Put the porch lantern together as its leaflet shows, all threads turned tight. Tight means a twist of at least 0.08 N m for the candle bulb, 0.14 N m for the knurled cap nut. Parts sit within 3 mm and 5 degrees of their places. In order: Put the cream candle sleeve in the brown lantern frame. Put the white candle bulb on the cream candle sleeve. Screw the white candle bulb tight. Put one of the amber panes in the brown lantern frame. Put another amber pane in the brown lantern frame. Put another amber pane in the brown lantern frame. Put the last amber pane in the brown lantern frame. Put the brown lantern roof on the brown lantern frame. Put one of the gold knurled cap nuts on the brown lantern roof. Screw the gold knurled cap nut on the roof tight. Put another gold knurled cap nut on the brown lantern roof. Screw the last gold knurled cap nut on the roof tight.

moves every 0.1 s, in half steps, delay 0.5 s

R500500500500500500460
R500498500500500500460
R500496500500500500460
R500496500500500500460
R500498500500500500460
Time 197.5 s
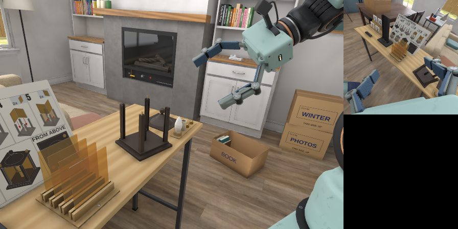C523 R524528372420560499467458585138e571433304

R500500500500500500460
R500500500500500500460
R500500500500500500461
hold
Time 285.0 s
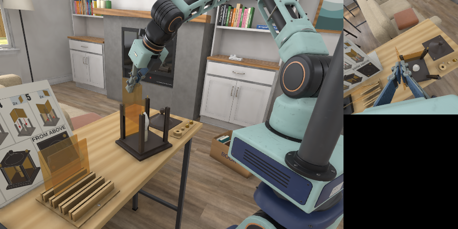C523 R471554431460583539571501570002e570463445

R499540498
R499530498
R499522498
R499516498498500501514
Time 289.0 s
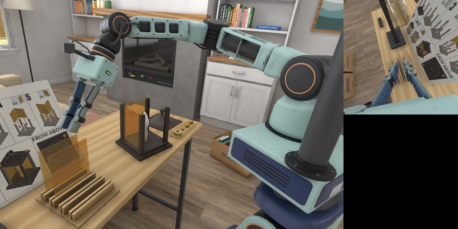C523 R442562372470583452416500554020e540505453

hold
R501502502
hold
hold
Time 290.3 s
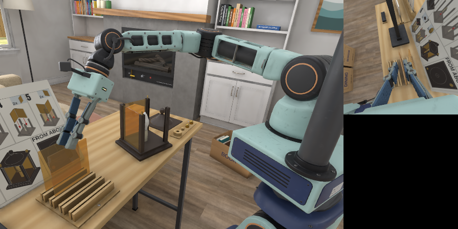C523 R441573370473583450412500548020e535513451

hold
R500498500500500500480
hold
hold
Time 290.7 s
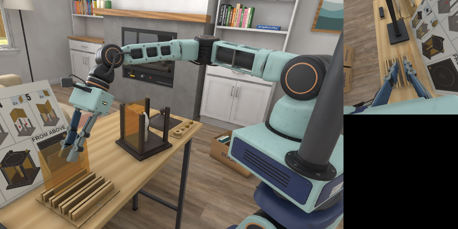C523 R441582370473582450412500548020e535518451

hold
hold
hold
hold
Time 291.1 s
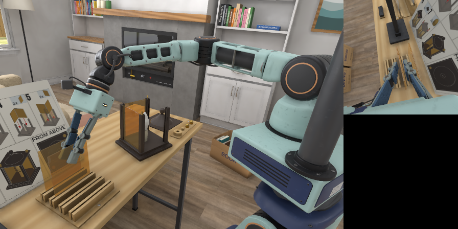C523 R441583370473582450412500548018e535519451

hold
R500482500
R501464502
R502448506500502500500
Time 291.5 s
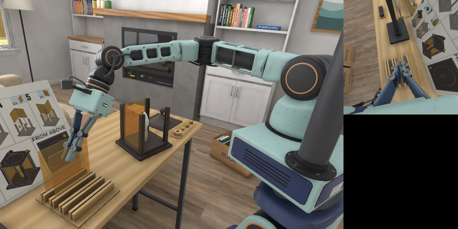C523 R441583370473582450412500548002e535519451

R507438508500506500500
R525434523500520500500
R544436537502534499500
R554436548499542498500e579426530
R560438552499546496500e590422524
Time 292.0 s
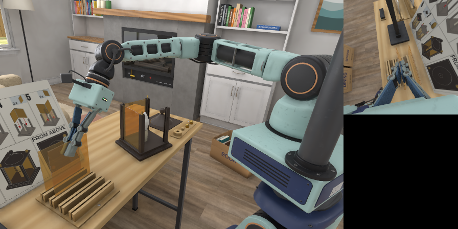C523 R441578371473583450412500548002e535516451

R563440556501546497500e592416513
R563440556501546497500
R561440556500548496500
R560442559500550496500
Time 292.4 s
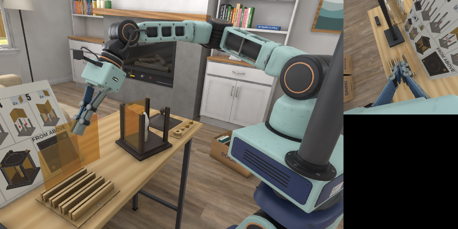C523 R448563377464583457423500564002e544504455

R558442564501550497500
R555446569499550498500
R549450576499550496500e579454471
R547454581500550496500e569460468
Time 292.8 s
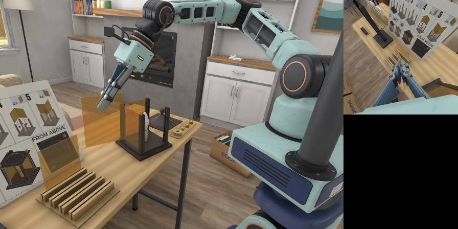C523 R462550389452583473451501587002e565486459

R541458587500552496500
R536462591499552498500
R532466597499550498500
R530470600499548496500
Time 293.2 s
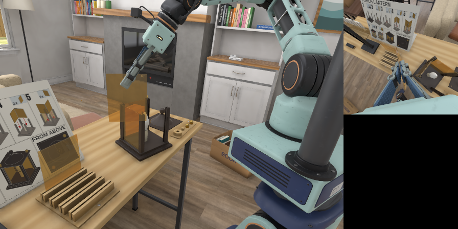C523 R475538403447584492488501599002e586469453

R528474598500548496500
R525480597501548497500
R524500589502544499500
R522522577502538499500
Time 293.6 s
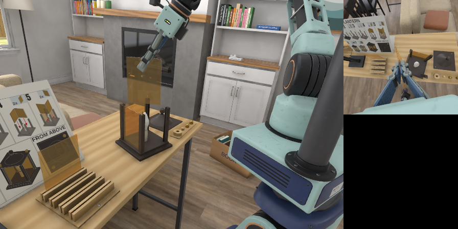C523 R484529423450585512526502596002e600461445

R514542548500524500500
R504552522500510500500e485502506
R502544506e488504509
R500528500e491504505
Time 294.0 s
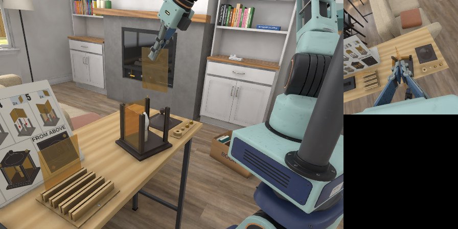C523 R490525444459587528559502581002e605455439

R502516499500500500500e494502502
R499508498e496502501
hold
R500502500
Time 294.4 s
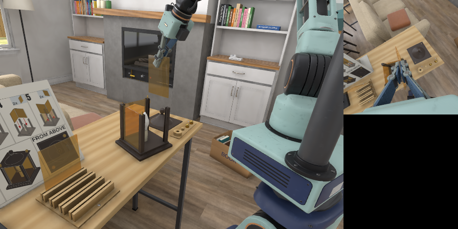C523 R492534454464587534571501571002e603453437

hold
hold
hold
R500502500
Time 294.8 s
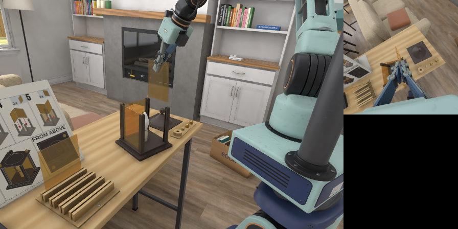C523 R492537453464587534571501571002e602454438

R500506500
R498510501
R498510501
R500510500
R500510500
R500510500
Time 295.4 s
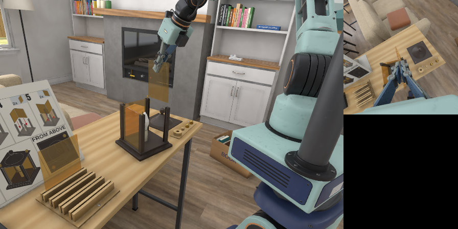C523 R492538454464587534571501571002e602454438

R497506503
R494502507
R497502503503502503500
R502502499507502506500
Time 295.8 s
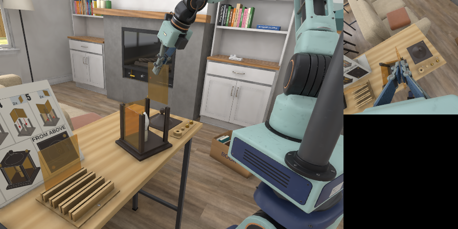C523 R492540454464587534571501571002e601454438

R505504496509500507500
R505504496507500508500
R505506496
R503508497503500503500
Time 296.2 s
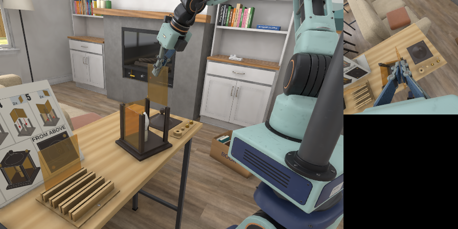C523 R491542454465587534571501571002e600455439

R503510497
R501506497
hold
hold
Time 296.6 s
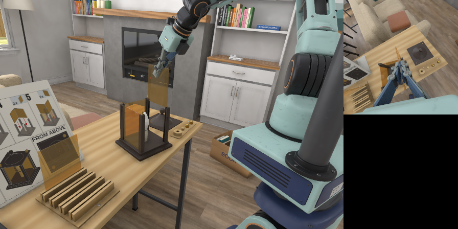C523 R493543453461584538571501570002e602452436

hold
R501514497
R499532498
R499548498
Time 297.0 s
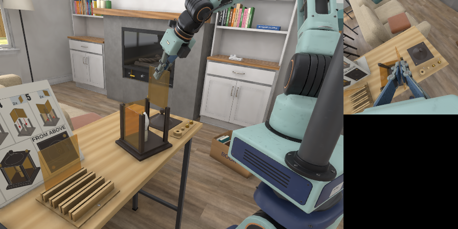C523 R493544453460583539571501570002e602452435

R499554498
R499558498
R499558498e475526531
R499560498
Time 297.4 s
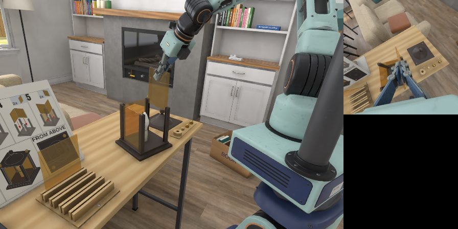C523 R493547452460583539572501570002e601452435

R499560498498500501500
R499556496
R499550496
R499540496
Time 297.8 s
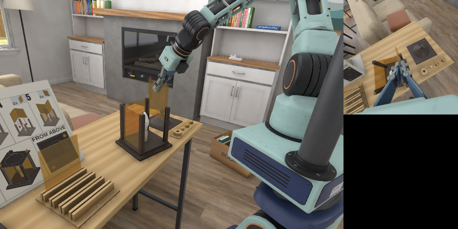C523 R493559452461583539572501570002e595454439

R500530496
R499522496
R499518496498498501514
R499510496
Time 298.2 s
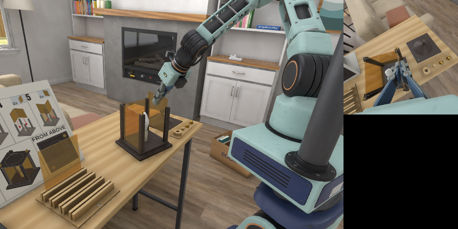C523 R493572453461583539571501570002e589461446

hold
hold
hold
hold
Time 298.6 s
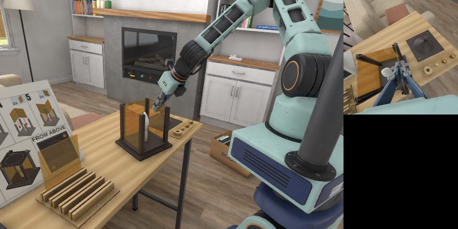C523 R493578453461583539571501570002e586466450

hold
R501482502
R501464502e514474480
R500448500e519466472
R497440499e525460463
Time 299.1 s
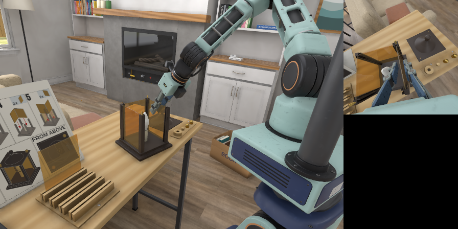C523 R493579452460583538571501571020e586467451

R492438490499494498500e524462461
R484440480502484499500e522468468
R469458462502470499500e516486486
R457476448500460500500e504504505
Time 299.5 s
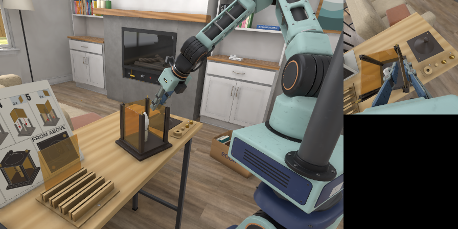C523 R493574452460583539571501570020e588464449

R449492438500452500500e494516517
R448500434500450500500e486526526
R447504432498450501500e479534531
R445504433498448501500e475538535
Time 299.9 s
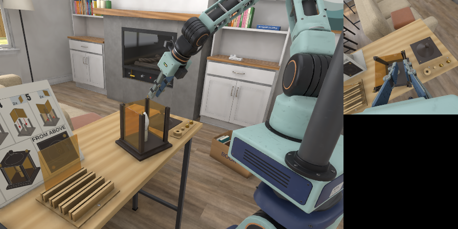C523 R490560449457583535564501576020e593456441

R445504433501448502500e467544538
R445504431501448502500e461552540
R446504428500448500500e453558541
R444504429500450500500e446564537
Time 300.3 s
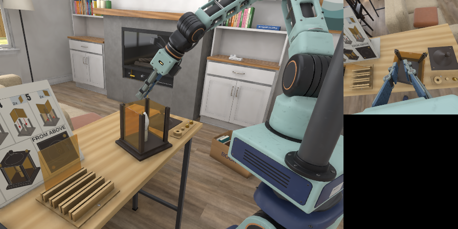C523 R479559435448583518533501594020e591458444

R441504428498448501500
R443504425499448503500
R442504423501450502500
R439504422501450502500
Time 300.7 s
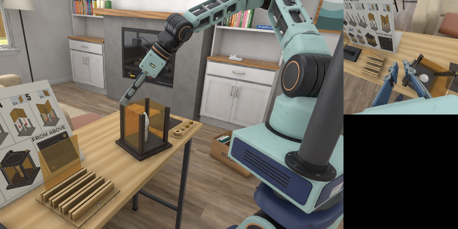C523 R467559420444583496494501600020e584468452

R437506421501450502500
R437504421501450502500e400572477
R440504424501452502500
R447508430500456500500
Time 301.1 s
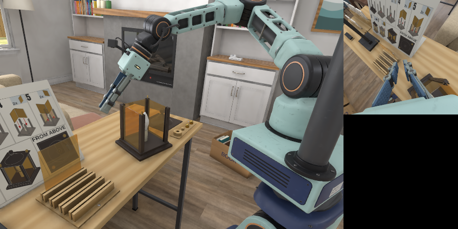C523 R454560403450583475456501590020e569483459

R458520445500466500500
R475532467499480503500
R489532487499492503500
R497522497501498502500
